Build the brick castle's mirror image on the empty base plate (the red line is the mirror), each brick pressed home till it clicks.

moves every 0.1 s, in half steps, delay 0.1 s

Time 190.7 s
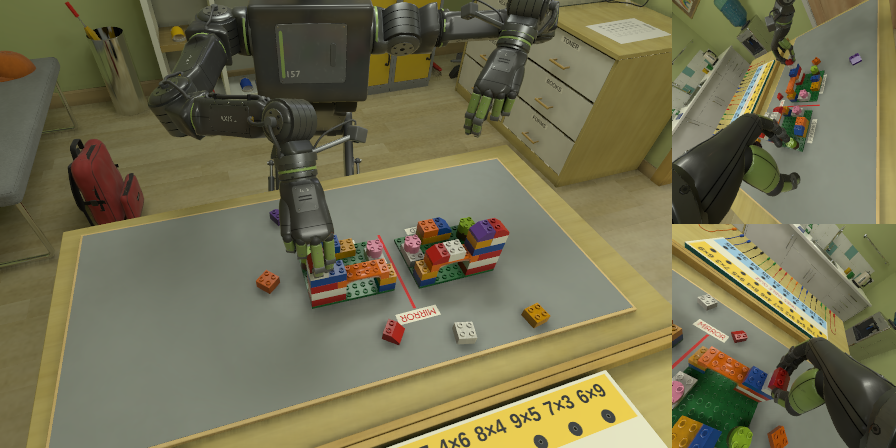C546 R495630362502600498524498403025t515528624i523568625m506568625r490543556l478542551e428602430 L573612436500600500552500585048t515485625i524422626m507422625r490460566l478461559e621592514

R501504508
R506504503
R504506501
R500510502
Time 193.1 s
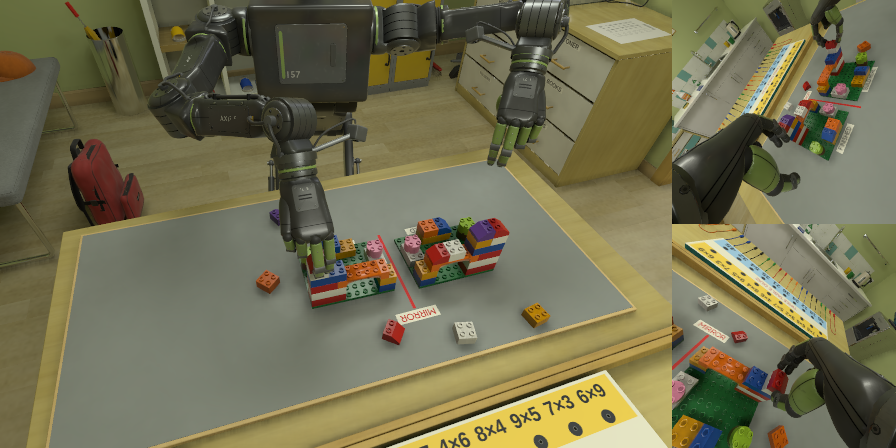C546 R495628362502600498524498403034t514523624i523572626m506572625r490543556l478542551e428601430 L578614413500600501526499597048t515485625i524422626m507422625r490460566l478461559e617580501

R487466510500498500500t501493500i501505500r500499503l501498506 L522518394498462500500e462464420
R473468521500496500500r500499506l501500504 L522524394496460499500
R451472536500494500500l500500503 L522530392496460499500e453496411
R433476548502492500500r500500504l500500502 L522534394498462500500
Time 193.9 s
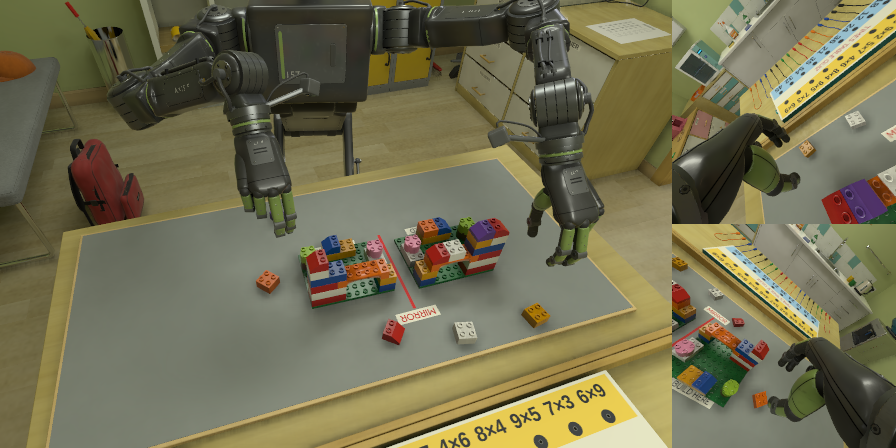C546 R479617374501600498532498405048t515515624i524578626m506578625r490540565l478540558e407600434 L590626369500600501471499596048t515485625i524422626m507422625r490460566l478461559e596574463

R408482568502486500500e409502548 L509566463496484499500
R408482568502486500500l500499501e412502555 L504562482496492499500
R410486569504486501500 L503554494e488526484
R410486569504486501500 L502546500
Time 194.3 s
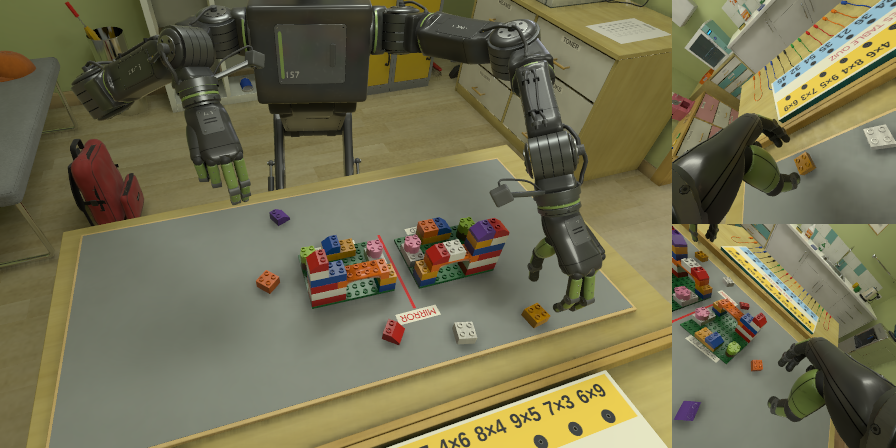C546 R459614389501600498541498409048t515515624i524578626m506578625r490540566l479540559e386601445 L593640357500600500456500590048t515485625i524422626m507422625r490460566l478461559e588583454

R408488566502486500500 L500528502
R408492566502486500500 L499518504
R410490567502488500500
R410492567502488500500
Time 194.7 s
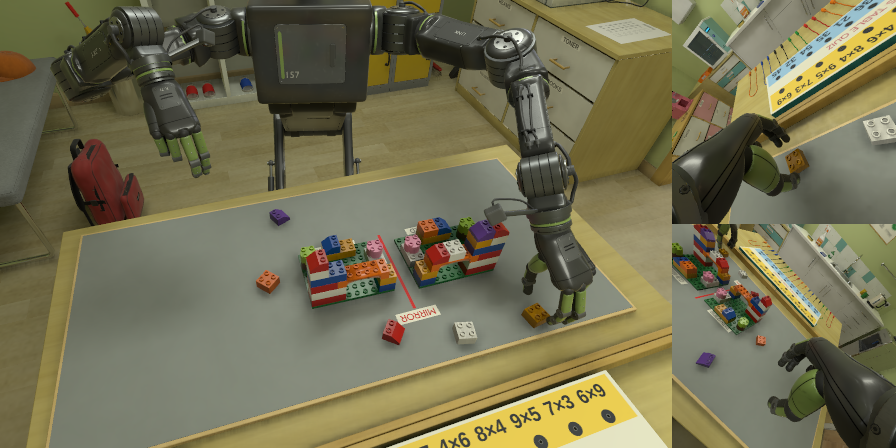C546 R439611404501600499550499414048t515515624i524578626m506578625r490540566l478539560e369601462 L593649356500600500456500590048t515485625i524422626m507422625r490460566l478461559e587586453

R413494565504486501500
R419494560504488501500 L500498502
R433494550502490500500
R448496540502492500500
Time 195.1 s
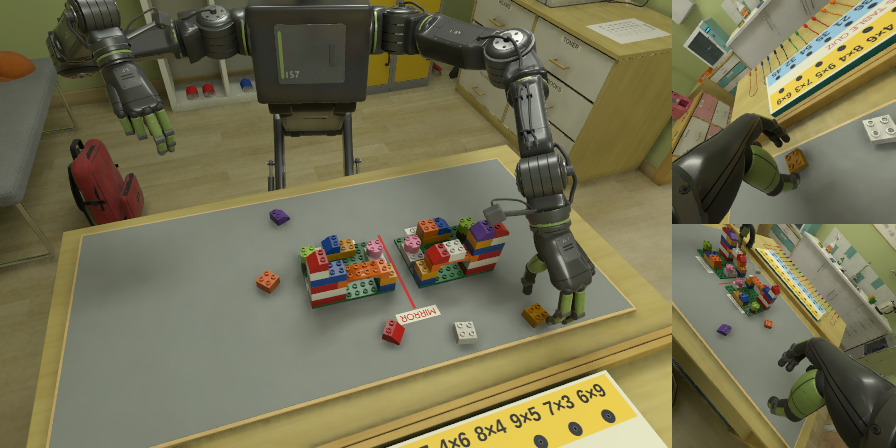C546 R417610419500600501559500419048t515515624i524578626m506578625r490540566l478539560e357599484 L593650356500600500456500590048t515485625i524422626m507422625r490460566l478461559e587586453

R469498524
R484498512500498500500
R495498505
hold
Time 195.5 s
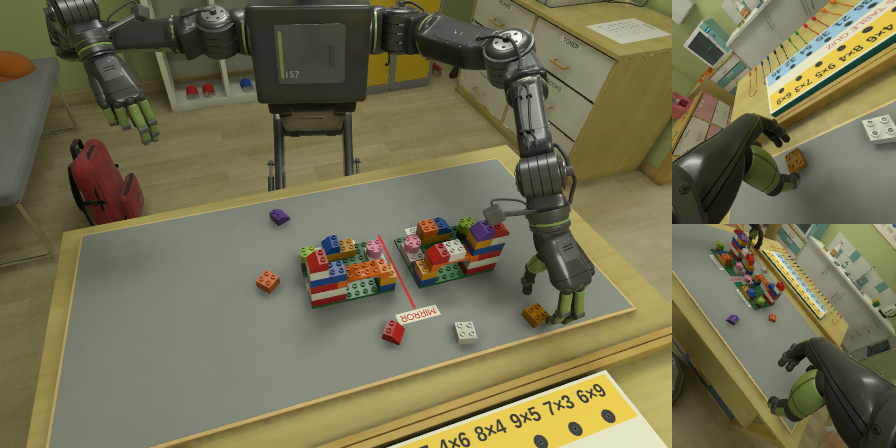C546 R409610425500600501562501422048t515515624i524578626m506578625r490540566l478539560e354597495 L593650356500600500456500590048t515485625i524422626m507422625r490460566l478461559e587586452

hold
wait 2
R504498503 L504496503
hold
hold
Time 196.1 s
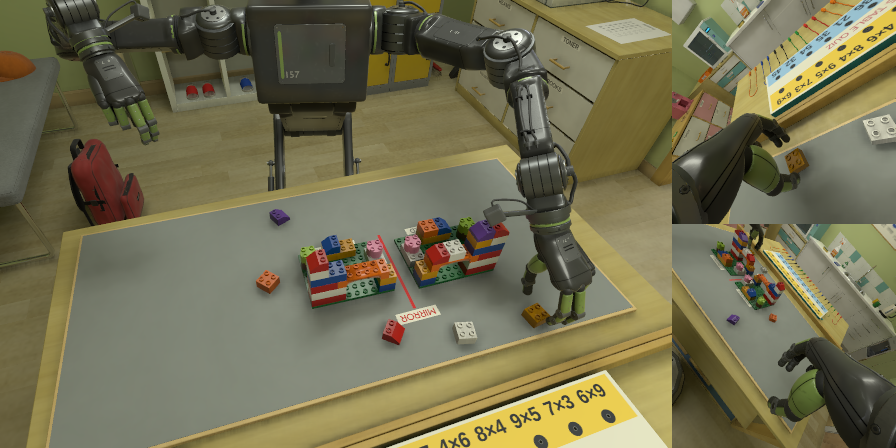C546 R409610425500600501562501422048t515515624i524578626m506578625r490540566l478539560e354596496 L593650356500600500456500590048t515485625i524422626m507422625r490460566l478461559e587586453

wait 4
L502506502502498500500
L504516503504498503500t500498500i500501500m500501500
L502522502t501493499i499503499m500503499r500500499l500500499
L502524502t500497500i500503500m500503500r500500501l501500500
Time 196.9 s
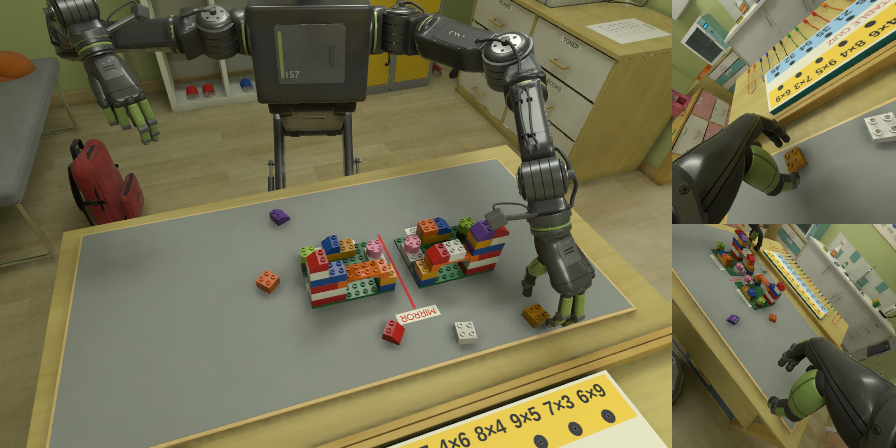C546 R409610425500600501562501422048t515515624i524578626m506578625r490540566l478539560e354596496 L594651356500600501455499589048t515485625i524422626m507422625r490460566l478461559e587587452

L500522502500500500500t501491499i499505500m500505499r500500499l501500499
L499520504t500499500i500503500m500503500r500500501l500500501
L502512502t500491498i500504499m500504499r500500499l500500499
L502504502t499498500i500504500m500503500r500500501l500500501
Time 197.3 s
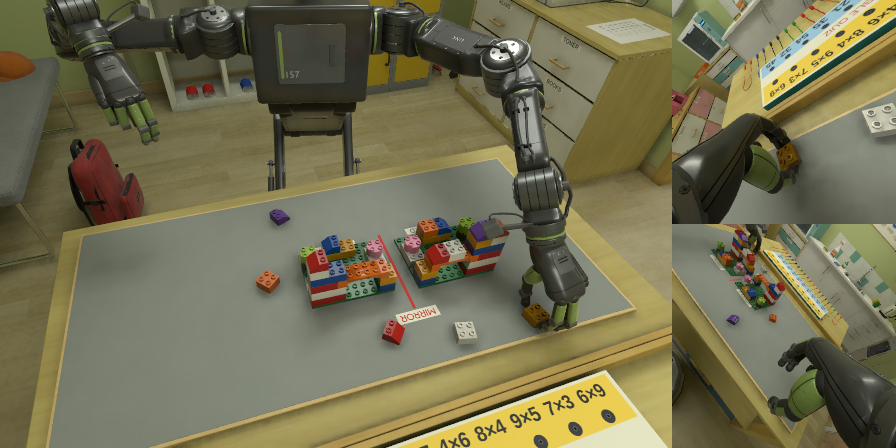C546 R409610425500600501562501422048t515515624i524578626m506578625r490540566l478539560e354597496 L594657357499600502455498589035t516477624i523427625m507427625r490460566l479461559e586590451

L500500502t500491501i500510501m500511501
Lt500502501i500504501
Lt501495499i500502499m499502499r500500499
Lt502477492i499508496m499507495r500500497l500500498
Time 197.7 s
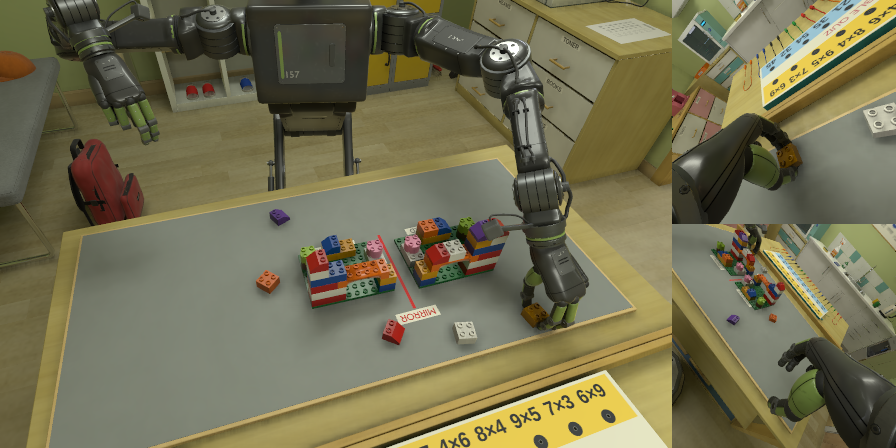C546 R409610425500600501562501422048t515515624i524578626m506578625r490540566l478539560e354596496 L594657356499600502455498589029t515476625i524432626m507433627r490460566l479461560e586591451

Lt504462484i498515495m499513493
Lt504461482i498517494m499516492r500500497l501500497
Lt504462482i498520493m499519492r500500497
R502498502 Lt504463483i498521493r500500497l501499497
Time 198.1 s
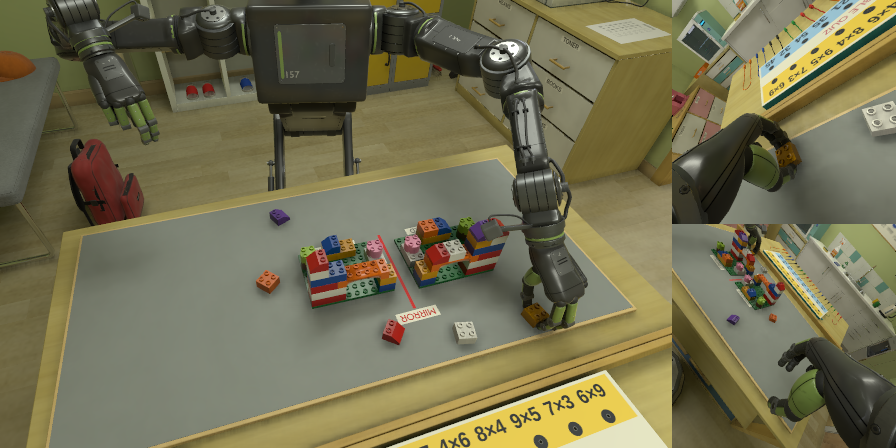C546 R409610425500600501562501422048t515515624i524578626m506578625r490540566l478539560e354596496 L594658357499600502455498589025t515471623i524431625m506431625r490460563l479461557e586591451

Lr500500497
Lr500500497l500500498
L502492502r500499497l500500498
R504500503 L498486502
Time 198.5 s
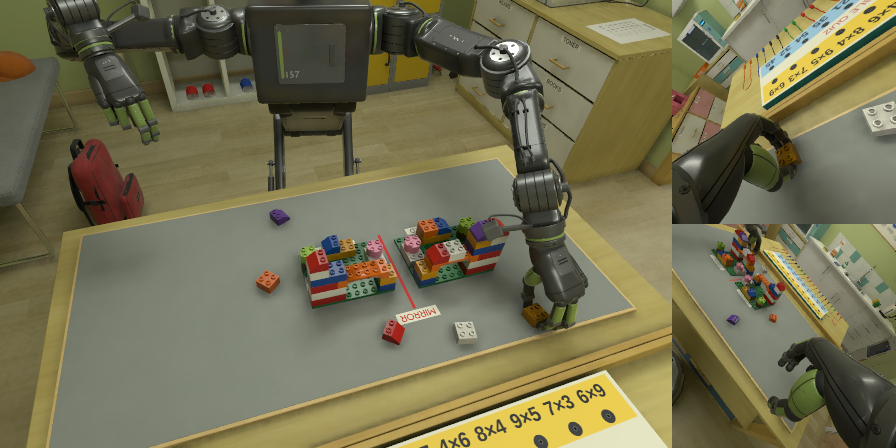C546 R409610425500600501562501422048t515515624i524578626m506578625r490540566l478539560e354596496 L594658356499600502455498589025t515472624i524432625m506431625r490460560l479460555e586591451

R516512500 L485476504r500499498l500499498
R535526497 L467468506500502500500
R562542492500498500500 L440458510500504500500e496462503
R586552489 L414450513500506500500r499499499l500499499e488452500
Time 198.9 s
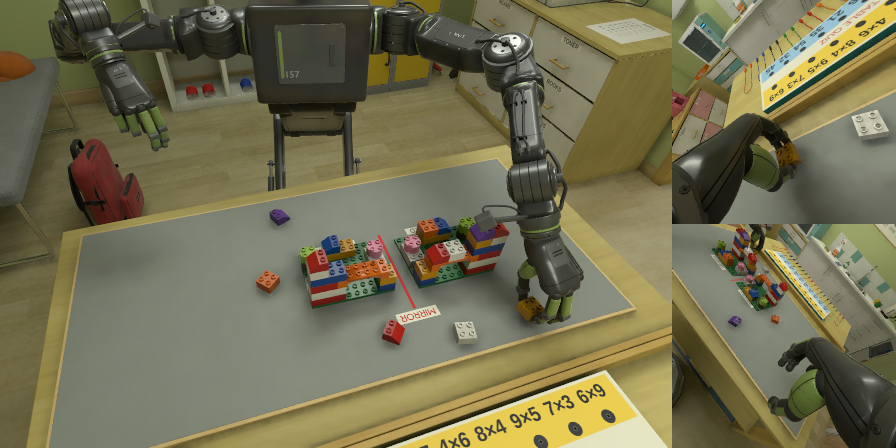C546 R415614424500600501562501422048t515515624i524578626m506578625r490540566l478539560e354597494 L589652357499600502456498590025t515472624i524432625m506431625r490459557l479459552e587588452

R605560486500498502500 L395444514500506500500e480450499
R615566483 L385442515500508500500e472454496
R619568482498498500500 L381442516500508500500t505462482r500498499e467458494
R619568482498496500500 L381444518500508502500e459462489
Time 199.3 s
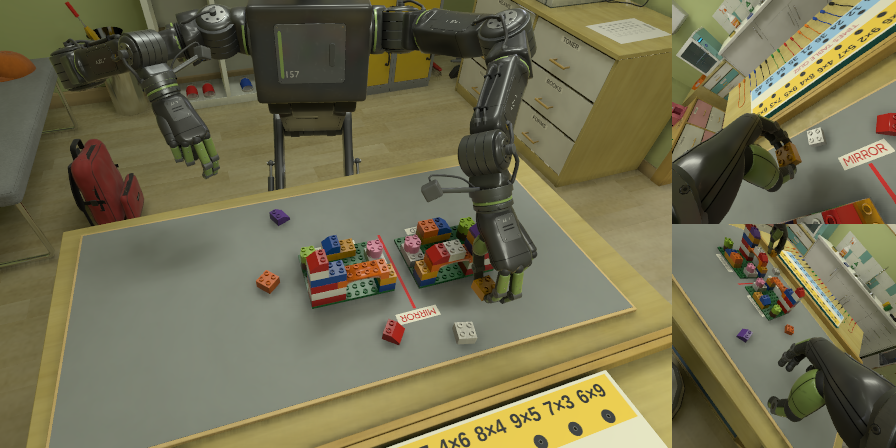C546 R438629420499600502564502423048t515515624i524578626m506578625r490540566l478539560e360605477 L565640360500600502461499592025t515472624i524432625m506431625r490458556l478458551e583577452

R617566483 L381450518500508502500e453466488
R611562485 L379458518500508500500e446472485
R592552488498498498500 L379464516500508500500e440476484
R570544491 L381470516500508502500e438482484
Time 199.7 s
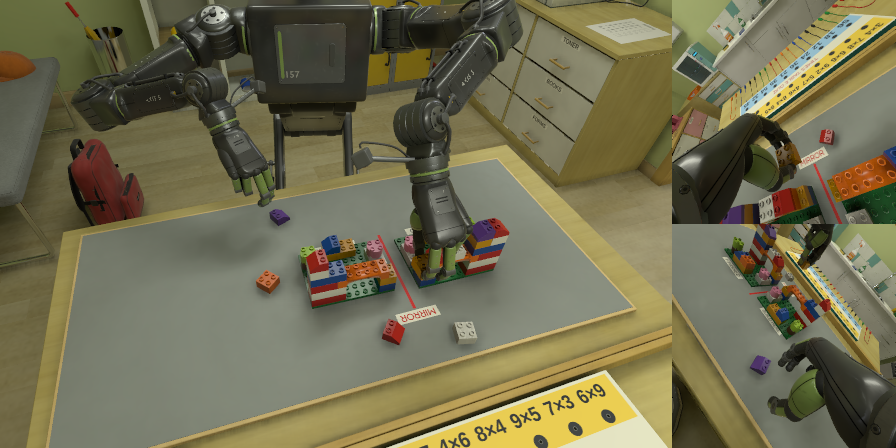C546 R463643416499600501565502424048t515515624i524578626m506578625r490540566l478539560e376616456 L538630363500600501466499594025t515472624i524432625m506431625r490457556l478458551e573569449

R541528493 L385474517498508502500e437486486
R521514497 L393480516500508500500e435492485
R508504501 L411484514500506500500e441496488
L432490511500504502500e453500490
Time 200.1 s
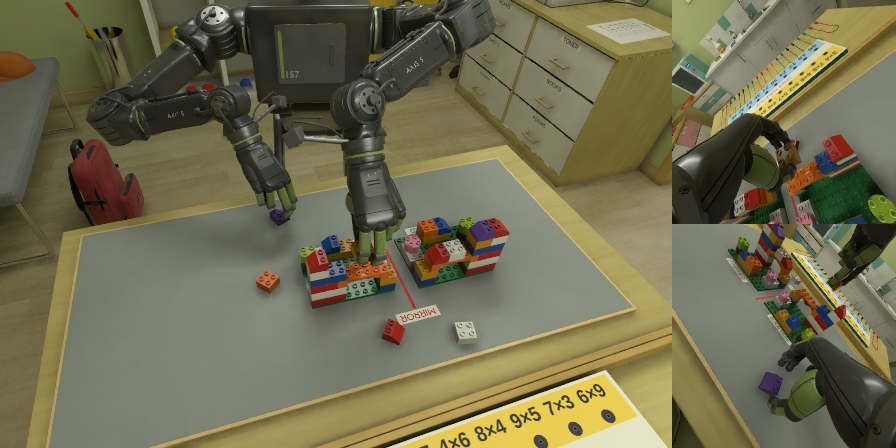C546 R471649415500600501566501425048t515515624i524578626m506578625r490540566l478539560e384621451 L514625365500600501472499596025t515472624i524432625m506431625r490457556l478458551e559565446

L459494507500504502500
L479496505
hold
L500498502
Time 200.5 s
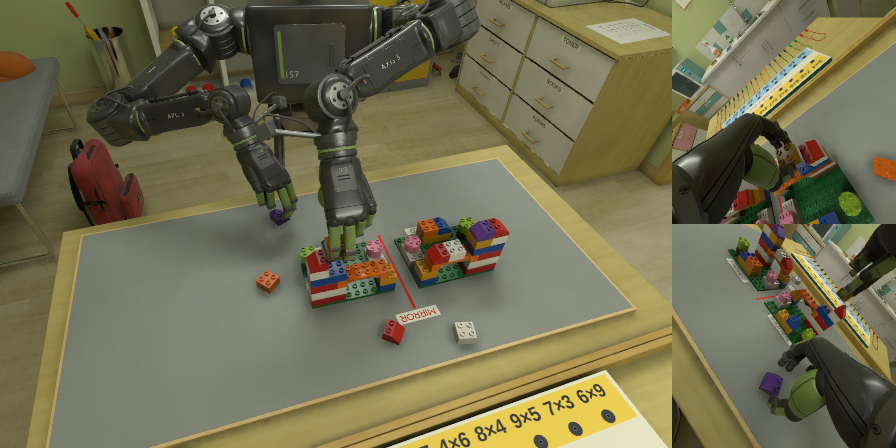C546 R472649415500600501566501425048t515515624i524578626m506578625r490540566l478539560e384621451 L505625366500600501474499596025t515472624i524432625m506431625r490457556l478458551e552565445

hold
hold
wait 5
L504500503498498498500
L505504505497496496500
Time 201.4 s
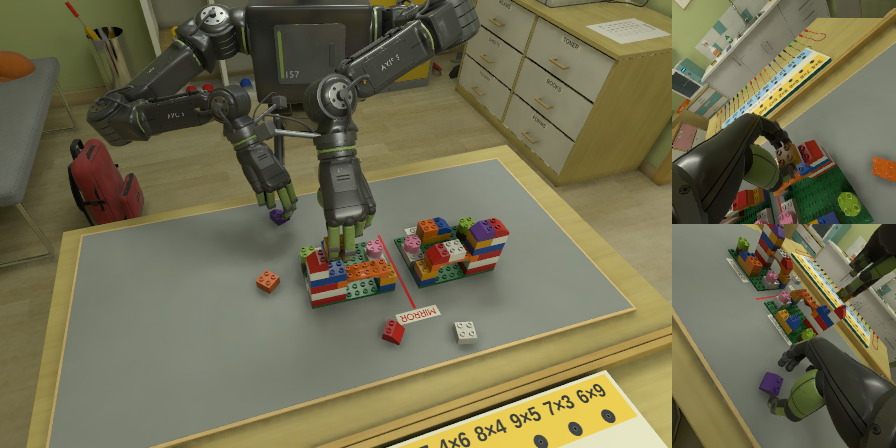C546 R471649415500600501566501425048t515515624i524578626m506578625r490540566l478539560e384621451 L505625366500600500474500596025t515472624i524432625m506431625r490457556l478458551e552565445

L505508505496498497500
L503510504
L502510502
R502498500 L502508502
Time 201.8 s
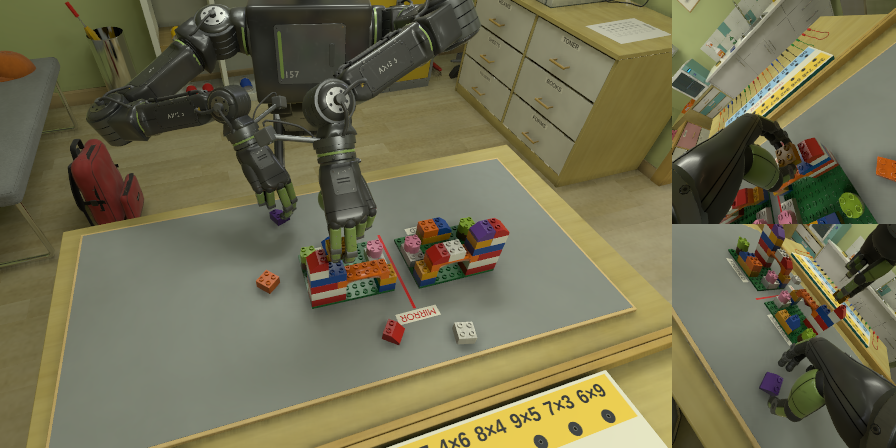C546 R471649415500600501566501425048t515515624i524578626m506578625r490540566l478539560e384621451 L506627367502600499472502596025t515472624i524432625m506431625r490457556l478458551e552565445

L502508502e503514494
L502510502e505518493
L502510502e503514494
L502508502e503512496
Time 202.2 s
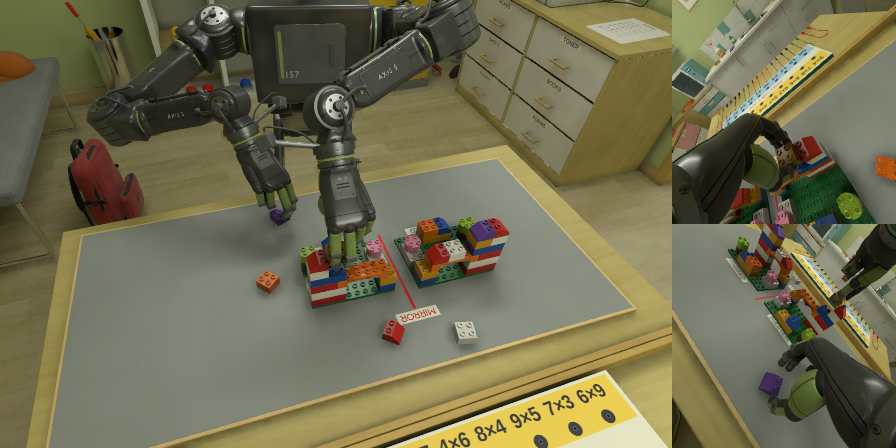C546 R471649415500600501566501425048t515515624i524578626m506578625r490540566l478539560e384621451 L506629367502600499472502596025t515472624i524432625m506431625r490457556l478458551e552568444

L502508502
L502508502
L502508502
L500510502i496522493
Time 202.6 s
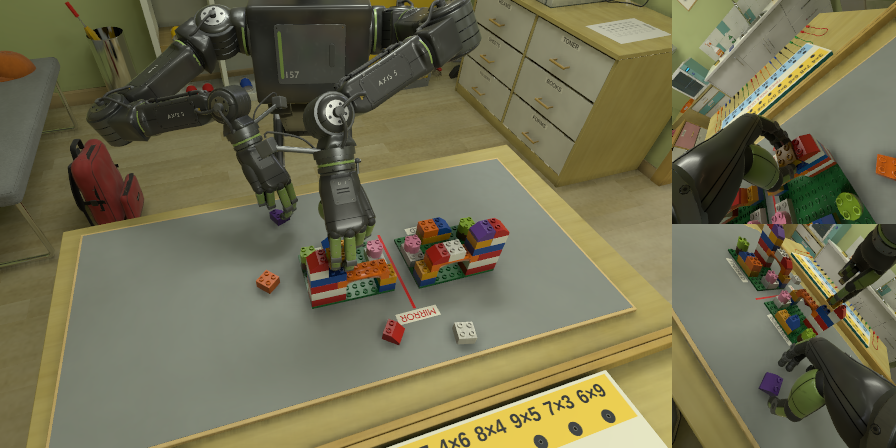C546 R471649415500600501566501425048t515515624i524578626m506578625r490540566l478539560e384621451 L506632367502600499472502596025t515472624i524432625m506431625r490457556l478458551e553569443

L500510502
L500508502
L500506502
L500506502
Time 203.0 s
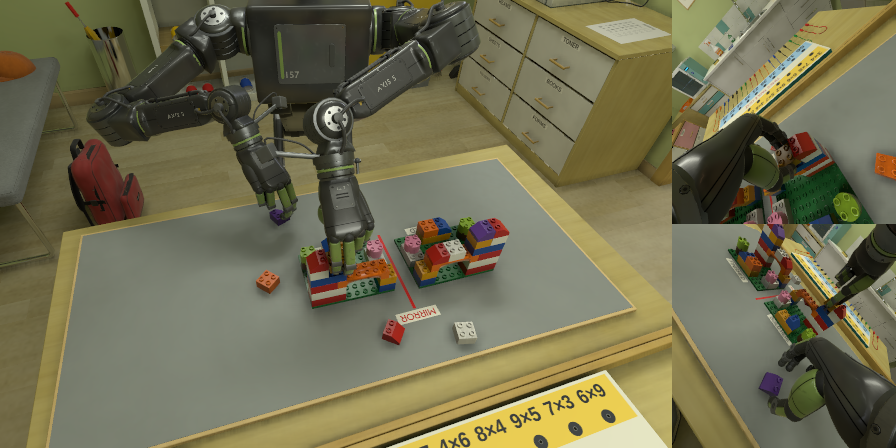C546 R472649415500600501566501425048t515515624i524578626m506578625r490540566l478539560e384621451 L506634367502600499472502596025t515472624i522431625m505432625r490457556l478458551e553571442

L502506502
L502506502
hold
L502502498
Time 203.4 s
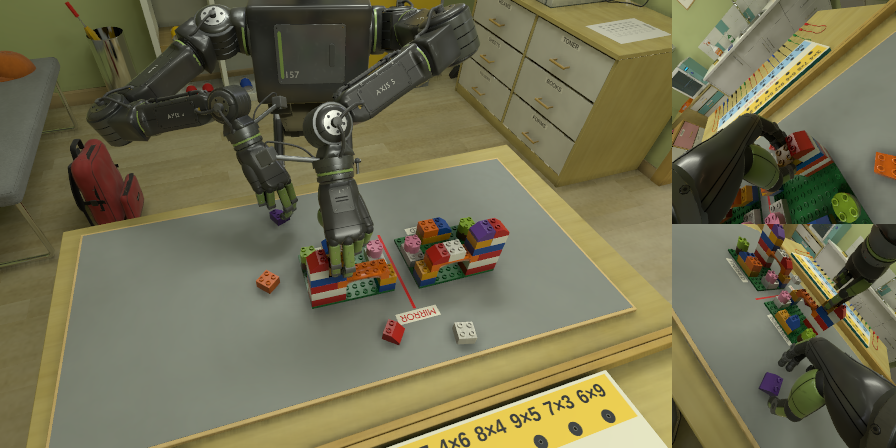C546 R472649415500600501566501425048t515515624i524578626m506578625r490540566l478539560e385621451 L506636366502600498472502596025t515472624i522431625m505432625r490457556l478458551e553571442

L500502498
L497502504
L497502508
L501500508
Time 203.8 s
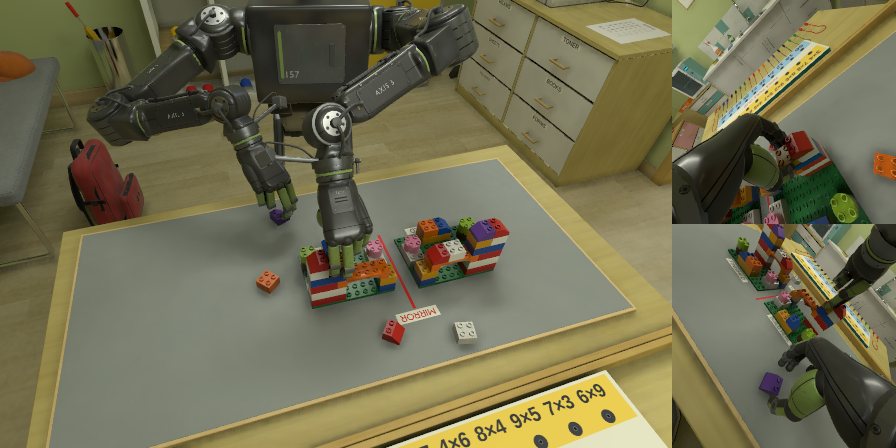C546 R471649415500600501566501425048t515515624i524578626m506578625r490540566l478539560e385621451 L505636366502600498472502596025t514471624i522431625m505431625r490457556l478458551e552572442

L505500509
L509502505
L508504503
L502508502
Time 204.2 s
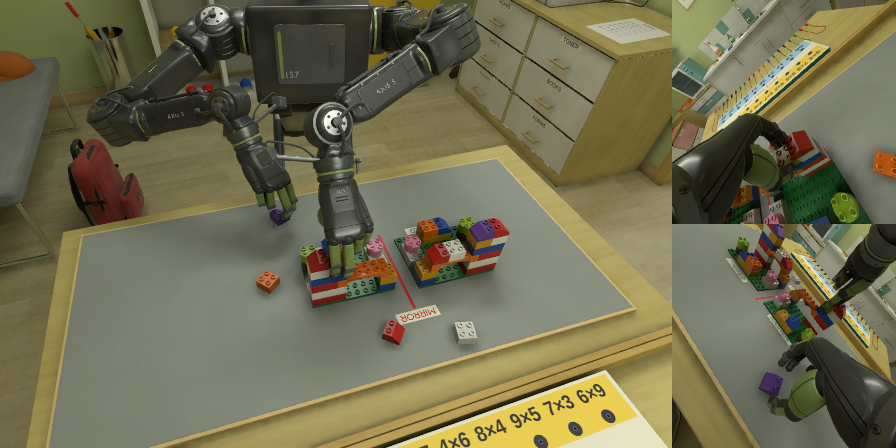C546 R471649415500600501566501425048t515515624i524578626m506578625r490540566l478539560e384621451 L506636367502600498473502596025t515471624i522431625m505431625r490457556l478458551e553571442

L500512502
L501516504
L501520504
L503520504t504463483i499521493
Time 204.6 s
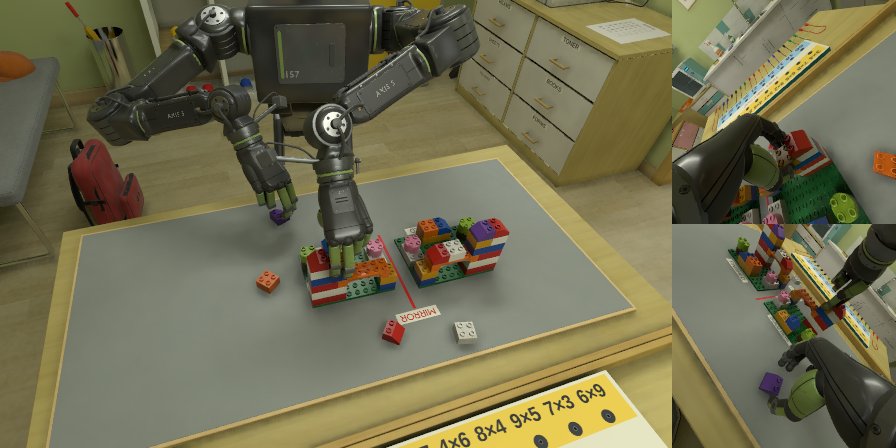C546 R472649415500600501566501425048t515515624i524578626m506578625r490540566l478539560e385621451 L506637367502600498472503596025t514471624i522431625m505431625r490457556l478458551e553572442

L503524506
L503528506
L502500500500500500500t505463482
L502498500502500500500
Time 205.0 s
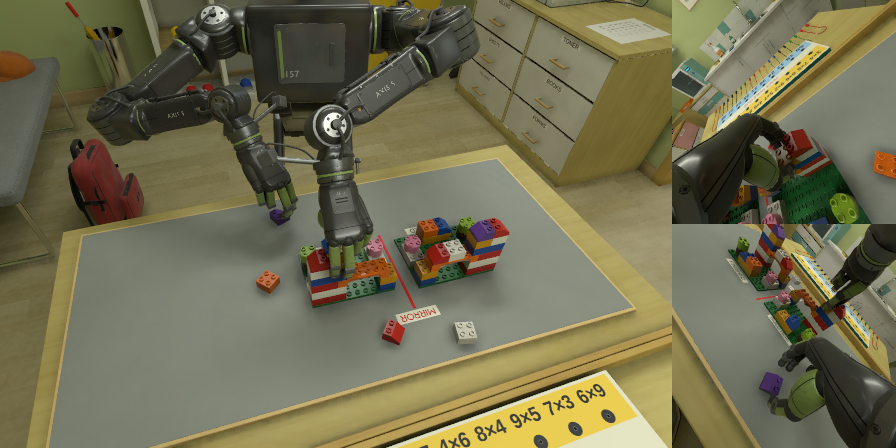C546 R471649415500600501566501425048t515515624i524578626m506578625r490540566l478539560e385621451 L506637367502600497472503596025t514471623i523431625m506431625r490457556l478458551e553573442

hold
hold
hold
hold
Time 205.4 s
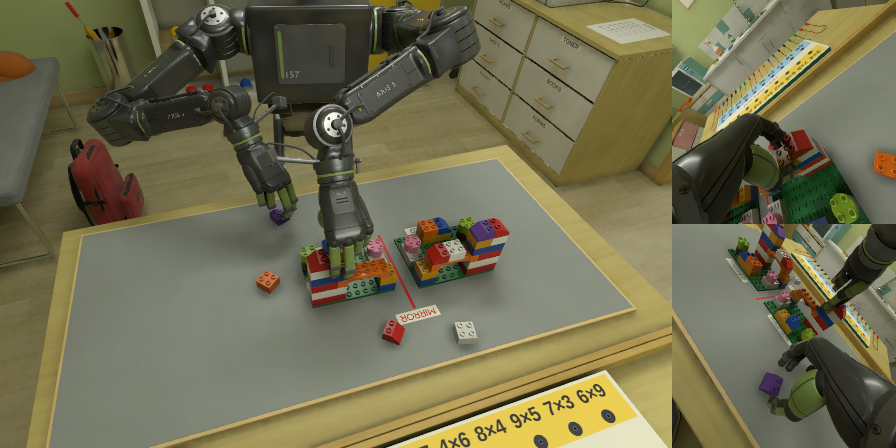C546 R472649415500600501566501425048t515515624i524578626m506578625r490540566l478539560e385621451 L506637367502600498472502596025t514471623i523431625m506431625r490457556l478458551e553573442

Lt505464484i498520493m500518492
R500506500 L502500502502500500500t502482494i499510497m500509497
R498514500498500502500t500501501i500499500m500499500 Lt500501500i500499500m499500500
R498520502t500507500i500496499m500497499r500500499l501501499 L500498502t500502500i500498500m499498500
R500522502t500504500i500497500m500497500r500500501l501500500 L499494504t500504500i500496500m500496500
R500520502t501511498i499494499m500495499r500500499l500500499 L501486504t500509500i500493500m500493500r500502502l500501502
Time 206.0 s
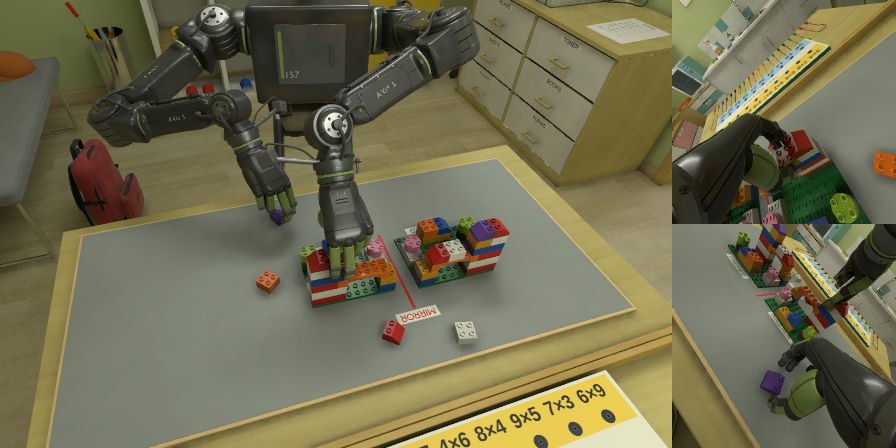C546 R471652414499600500566500425045t515517625i524577625m506577625r490540566l479539559e384623452 L506637367502600499472502596029t514474624i523430625m505430625r490457556l478458551e553573442

R502516502t500501500i500498500m500497500r500500501l500500501 L502476502t500507500i500495500m501495500r500502504l501502503
R502510502498500500500t500507499i500496499m500496499r500500499l500500499 L502470500t500508500i500495500m501494500r500501503l501502503
R502506502t499501501i500497501m500497501r500500501l500500501 L504466503t500505501i500498500m501498500r500501506l501502503
Rt500509501i500490501m500489501 L512464514500504498500l501502503
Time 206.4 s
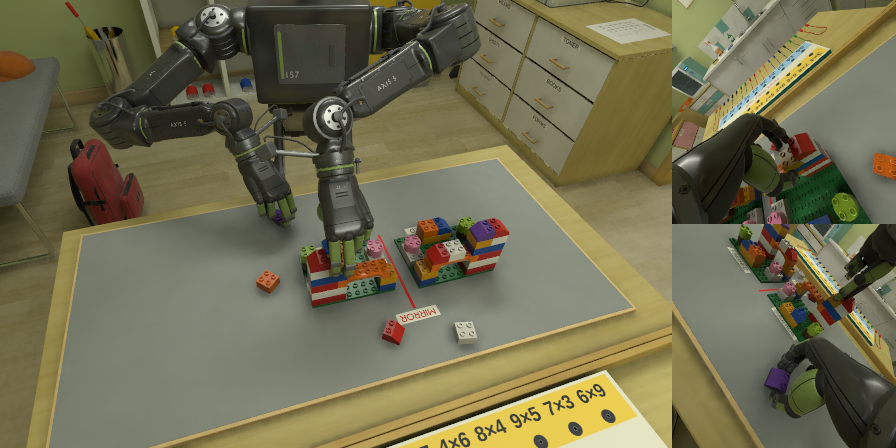C546 R471656414499600499566500425034t515523624i524572625m506573625r490540566l479539559e384625453 L506633367501600499472502596044t514482624i524423625m506423625r490459559l479460554e553571442

Rt500508501i500490501m500489501 L525466526500508500500r500500504
Rt501512497i499495498m500496498r500500499l501500499 L545468542500514500500r500500502l500500502e565470529
Rt503528489i498489495m500490494r500500497l501500497 L563470559500520500500r500500502e587466542
Rt504537482i498485493m499486491 L575470573500524500500e606478552
